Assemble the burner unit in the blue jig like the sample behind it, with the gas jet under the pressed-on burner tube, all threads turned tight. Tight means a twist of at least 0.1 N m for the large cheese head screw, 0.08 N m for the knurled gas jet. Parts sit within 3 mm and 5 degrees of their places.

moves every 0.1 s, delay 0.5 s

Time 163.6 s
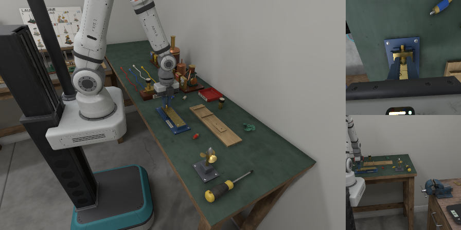C538 R497627432500600500593500536014e456486422

R500500500500539500506
R500500500500520500500
hold
R500500500500502500500
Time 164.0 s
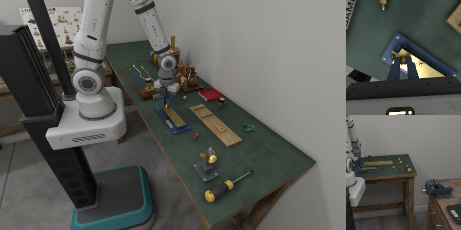C538 R497627432500600500586500450014e456486422

hold
hold
hold
hold
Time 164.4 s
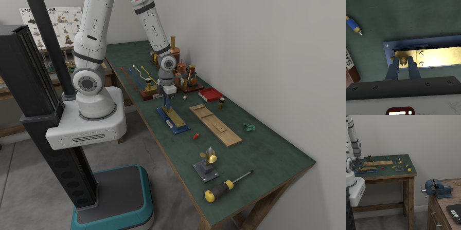C538 R497627432500600500543500410022e456486422

R499500500500475500500
R500500500500450500500
R500500500500441500500
R500500500500440500500
R500500500500440500500
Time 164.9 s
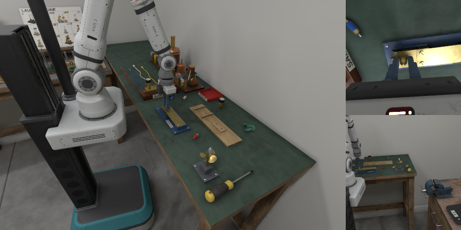C538 R497627432500600500542500409020e456486422

R500499500500440500500
R500500499500440500500
R500500499500440500500
R500500500500440500500
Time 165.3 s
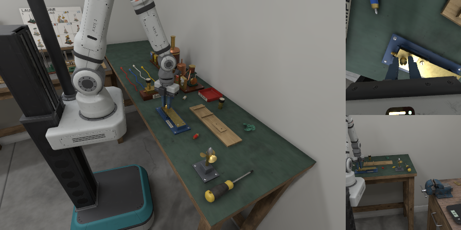C538 R497627432500600500590500456020e456486422

R500500500500439500500
R499500500500439500500
R499500500500440500500
R500499500499440500500
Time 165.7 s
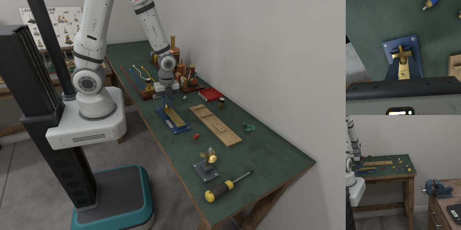C538 R497627432500600500591500542020e456486422

R500499500499440500500
R500500500500440500500
R500500500500440500500
R500500500500440500500
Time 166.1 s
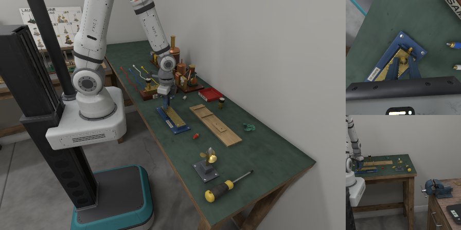C538 R497627432500600500524499597020e456486422

R500500500500440500500
R500500500499440500500
R500500500499440500500
R500500500500440500500
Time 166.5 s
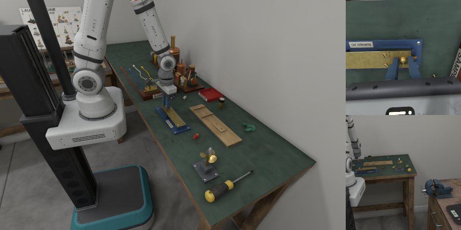C538 R497627432500600500439500580020e456486422

R500500500500440500500
R500500500500440500500
R500500500500439500500
R500500500500440500500
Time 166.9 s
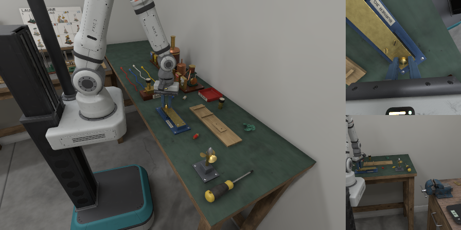C538 R497627432500600500400500503020e456486422

R500499500500443500480
R500499500500461500500
R500500500500480500500
hold
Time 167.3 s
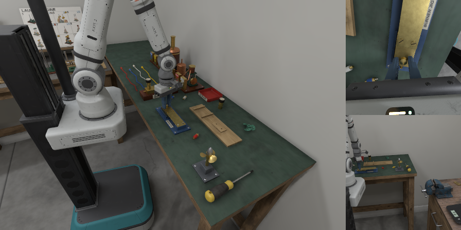C538 R497627432500600500435500424020e456486422

R500500500500498500500
hold
hold
hold
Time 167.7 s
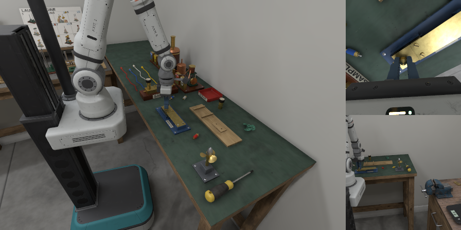C538 R497627432500600500498500400014e456486422

hold
R500500500500525500500
R500500500500550500500
R500500500500559500500
R500500500500560500500
R500500500500560500500
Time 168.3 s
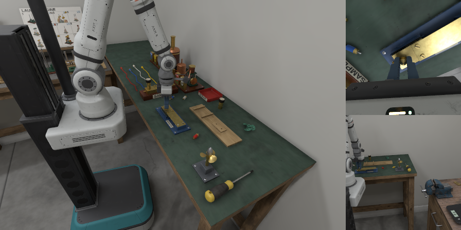C538 R497627432500600500502500400014e456486422

R500500500500560500500
R500500500500560500500
R500500500500560500500
R500500500500560500500
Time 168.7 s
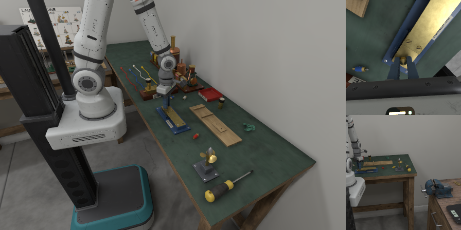C538 R497627432500600500447500415014e456486422

R500500500500561500500
R500500500500561500500
R500500500500560500500
R500500500500560500500
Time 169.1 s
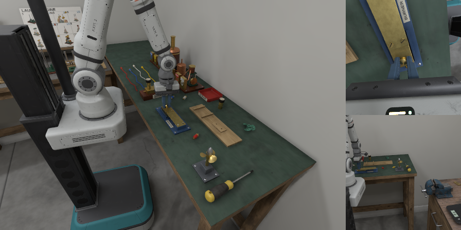C538 R497627432500600500401500488014e456486422

R500500500500560500500
R500500500500560500500
R500500500500560500500
R500500500500560500500
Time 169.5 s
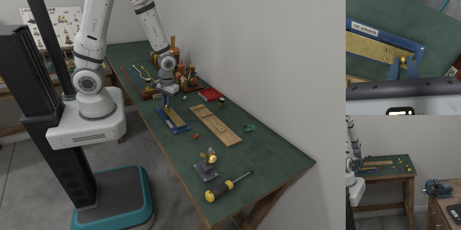C538 R497627432500600500429500570014e456486422

R500500500500560500500
R500500500500560500500
R500500500500561500500
R500500500500561500500
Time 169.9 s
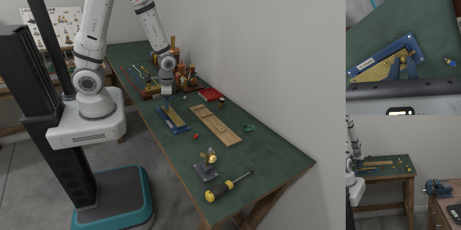C538 R497627432500600500509500600014e456486422

R500500500500560500500
R500500500500560500500
R500501500500560500500
R500501500500560500500
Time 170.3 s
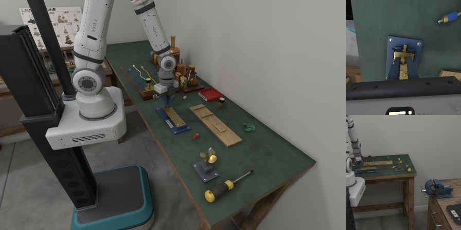C538 R497627432500600500583500556014e456486422

R500501500500557500510
R500500500500540500506
R500500500500520500500
R500500500500507500500
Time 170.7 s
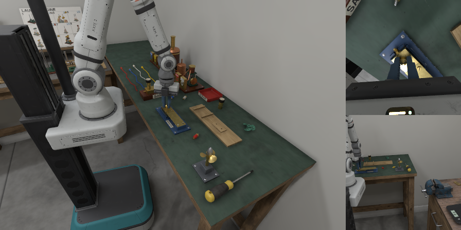C538 R497627432500600500595500470014e456486422

hold
hold
hold
hold
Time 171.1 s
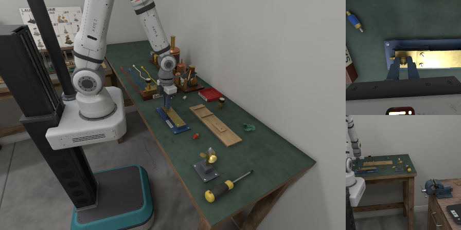C538 R497627432500600500547500412020e456486422

hold
R500500500500475500500
R500500500500451500500
R500500500500441500500
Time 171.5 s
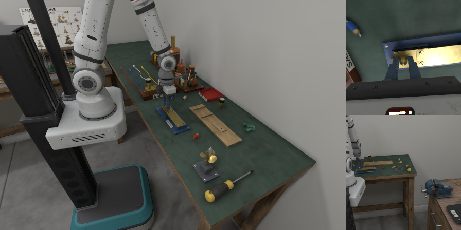C538 R497627432500600500542500409020e456486422

R500500500500441500500
R500500500500440500500
R499500500500440500500
R499500500500440500500
R500500500500440500500
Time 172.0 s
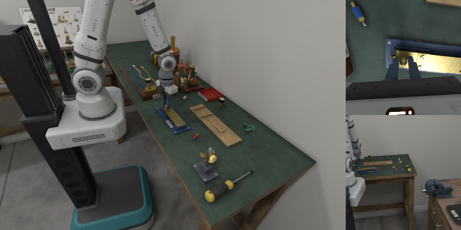C538 R497627432500600500571500429020e456486422

R500500500500440500500
R500500500500441500500
R500500499500441500500
R500500499500440500500
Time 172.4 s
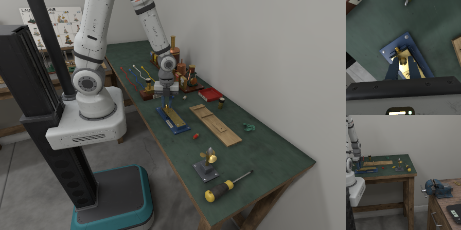C538 R497628432500600500600500510020e456486422

R500500500500440500500
R500500500499440500500
R500500500499440500500
R500500500500444500480
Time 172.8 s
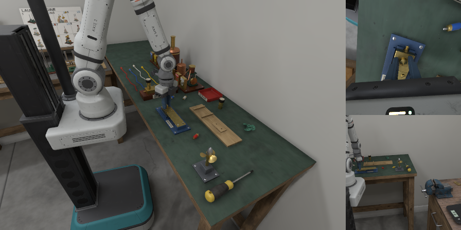C538 R497628432500600500556500583020e456486422

R500500500500461500500
R500500500500480500500
R500500500500493500500
hold
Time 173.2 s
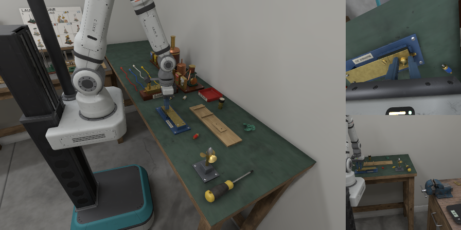C538 R497628432500600500471500596020e456486422

R500500500500500500500
hold
hold
hold
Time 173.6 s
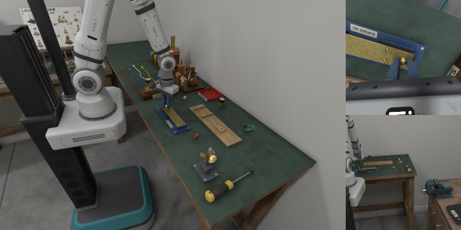C538 R497628432500600500422500563015e456486422

R500500500500522500500
R500500500500544500500
R500500500500552500500
R500500500500552500500
R500500500500553500500
R500500500500553500500
R500500500500553500500
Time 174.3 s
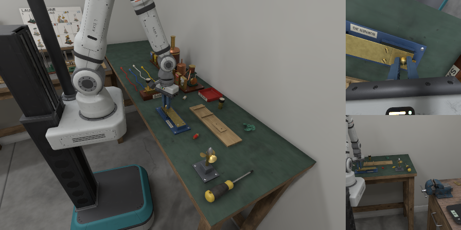C538 R497628432500600500430500571014e456486422

R500500500500553500500
R500499500500553500500
R500499500500553500500
R500499500500553500500
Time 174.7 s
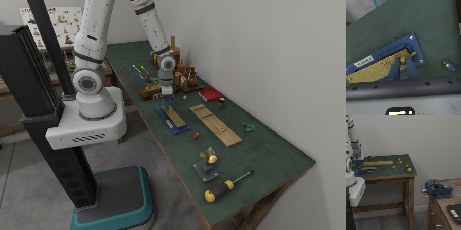C538 R497628432500600500500500600014e456486422

R500499500500549500500
R500499499500531500500
R500499499500512500500
hold
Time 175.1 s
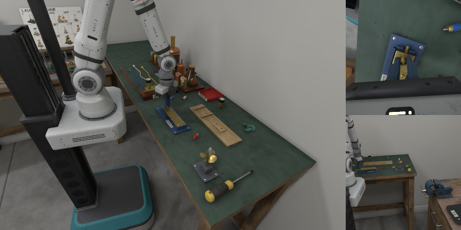C538 R497628432500600500570500571014e456486422

hold
R500499500500519500500
R500499500500537500500
R500499500500544500500
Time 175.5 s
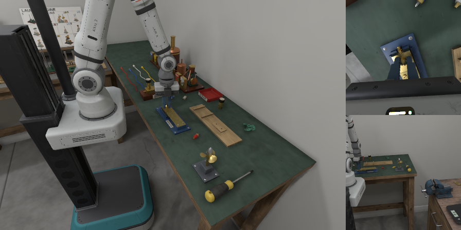C538 R497628432500600500599500514014e457486422

R500499500500543500510
R500500500500531500507
R499500500500517499500
R499500500500507499500
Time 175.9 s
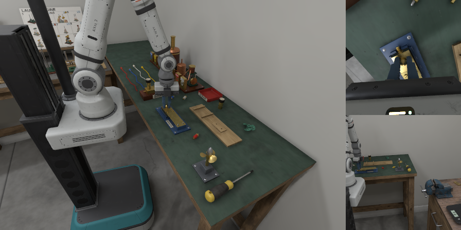C538 R497628432500600500600500502014e457486422

R500499500500502500500
hold
hold
hold
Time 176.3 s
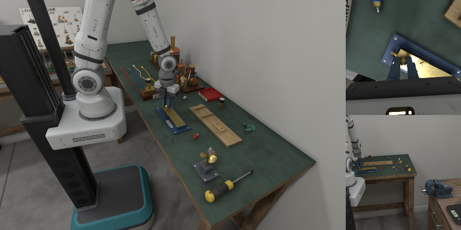C538 R497628432500600500585500448015e457486422

hold
R500493500
R502484500500498500500
R515471502500488500500
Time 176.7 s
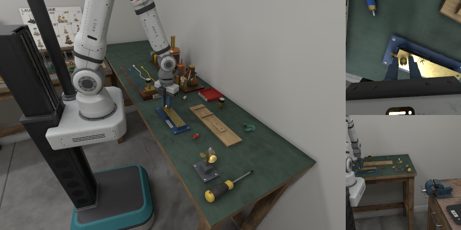C538 R497628432500600500582500442021e456486422

R531464505500476500528
R549470509500465500500
R561482511500458500500
R567492512500453500500
R568497512500451500500
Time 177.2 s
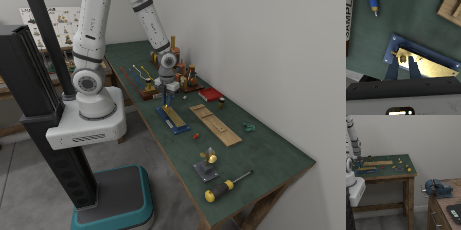C538 R498623432500600500583500445021e453485421

R568500511500450500500
R568501511500451500500
R566503512500455499500
R561505511500461499500
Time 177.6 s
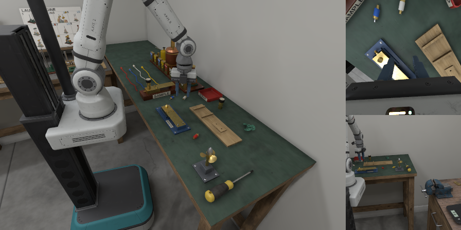C538 R521612435500600500600500496046e455486421

R548509509500471499500
R533512506500481499500
R516511503500490499500
R505509501
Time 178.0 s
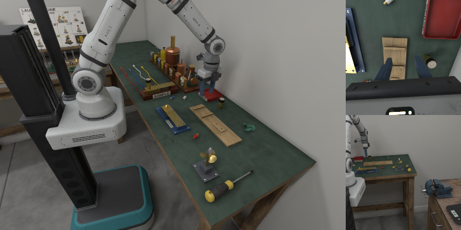C538 R550612440499600500577501563049e475496425

R501505500
hold
R499501500500500500500
R499500500
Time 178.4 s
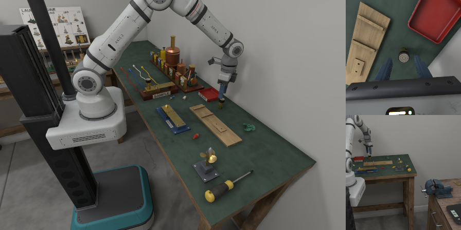C538 R568616443500600500548500588049e490508427

R500501500
R500506499
R499512497
R499516497
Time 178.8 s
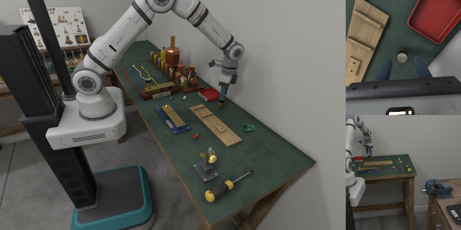C538 R569618443500600500547500588049e492510428

R500517499
R500514500
R500509500
R499504500
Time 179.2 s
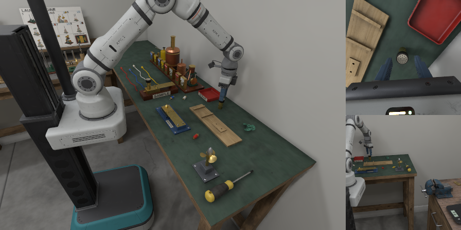C538 R569620443500600500547500588049e492510428

R499501500
hold
R500499500500500500460
R500500500500500500460
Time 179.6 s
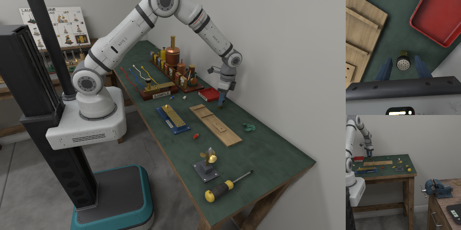C538 R569626442500600500547500588049e495513428

R500500500500500500460
R500500500500500500463
hold
hold
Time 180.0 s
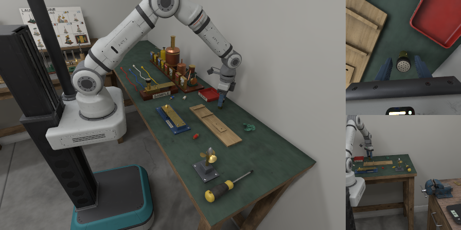C538 R569627442500600500547500588049e495514428

hold
hold
R499493500
R496485499500501500500
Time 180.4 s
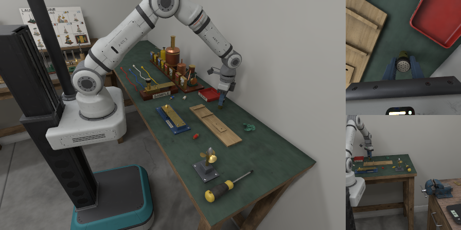C538 R569627442500600500547500588028e495514428

R482475497500510500500
R465470494500521500500
R449474491500531500500
R439483490500538500500
R435490490500543500500
R434493489500546501500
R434495489501546501500
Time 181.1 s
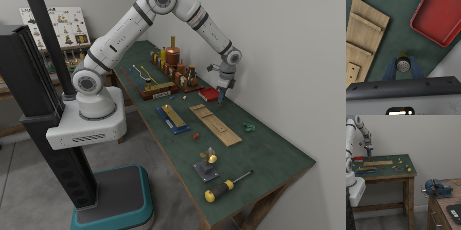C538 R566622442500600500552500585028e491509427

R434495489500545500500
R436496490500541501500
R440497491500535501500
R453499492500526501500
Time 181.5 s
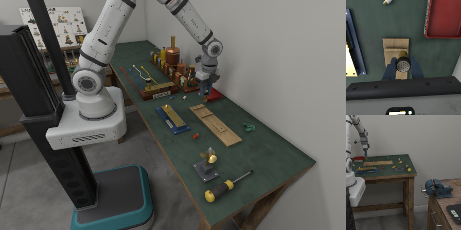C538 R541614438501600500588499547028e472494424

R467501494500517500500
R482504497500509500500
R493506499
R499505500
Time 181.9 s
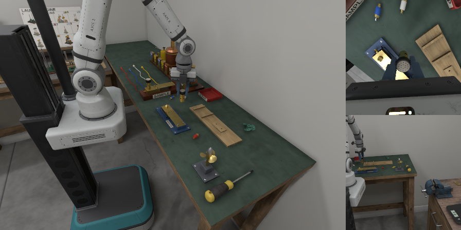C538 R513612434501600500599499483028e452484421

hold
hold
hold
R500502500
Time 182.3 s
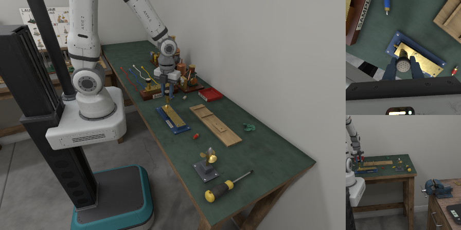C538 R497612432501600500590499456028e440481418

R500506500
R500509500
R500509500
R500509500
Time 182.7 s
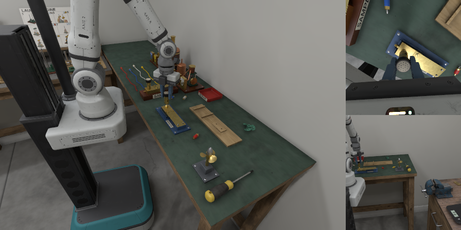C538 R497614432500600500590500456028e442482419

R500509500
R501509500
R500508500
R500507500
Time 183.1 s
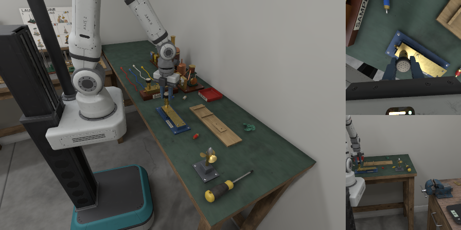C538 R497616432500600500590500456028e444482419

R500510500
R500513500
R500514501
hold
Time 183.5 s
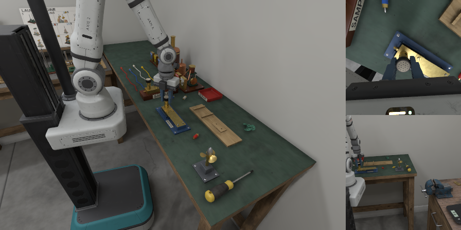C538 R497620432500600500590500456028e448483420

hold
hold
R500506500
R500502500
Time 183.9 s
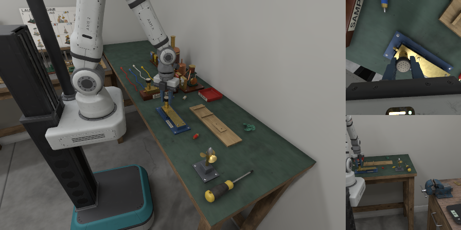C538 R497620432501600500590499456029e449483420

R500499500
R500498501
hold
hold
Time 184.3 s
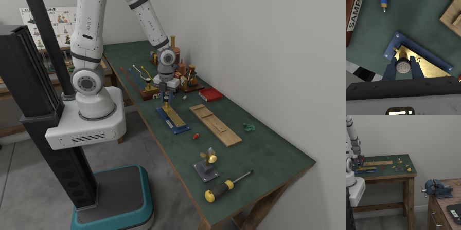C538 R497621432501600500590499456028e450484421

R500498500
hold
R500499500
hold
